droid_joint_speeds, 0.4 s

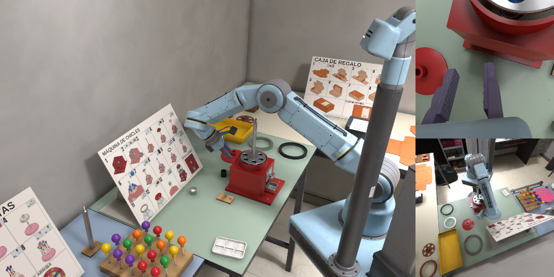R joints -33 57 9 69 -60 113 -55, 519 278 104, -29 -58 -76, -90 43 1, 34. Torso joints 510. Base. Camera -616 843 918, 80 -33 -50, -38 -92 0

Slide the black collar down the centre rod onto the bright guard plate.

[-0.13, -0.01, 0.08, 0.35, -0.27, -0.67, -0.09, 0.53, 0.000, 0.000, 0.000, 0.000]
